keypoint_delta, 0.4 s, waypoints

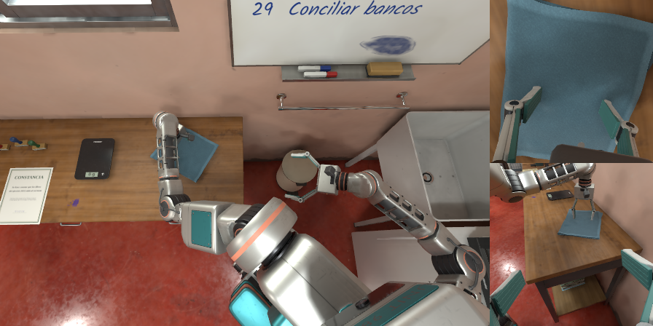R 172 869 230, -85 48 23, 18 -16 97, 144. L -311 1101 437, 0 100 -1, 46 1 89, 94. Camera 1942, 0 95 31, 100 0 0

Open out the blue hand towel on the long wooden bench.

R500500500 L541497579468500443525499553
